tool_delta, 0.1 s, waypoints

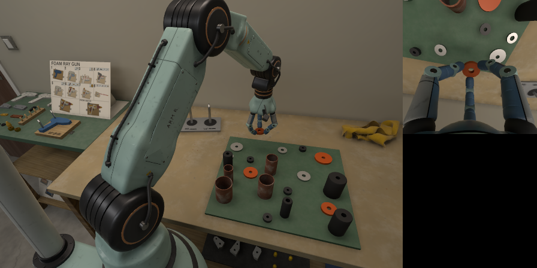R 179 546 694, 1 100 0, -82 0 58, 31, tips 0 -21 146, 22 13 146, -21 12 147. Base. Camera 664, -6 62 78, 100 9 0

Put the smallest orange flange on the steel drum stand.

R507575488500500500485t500504498i495497498m505497498 B500500500
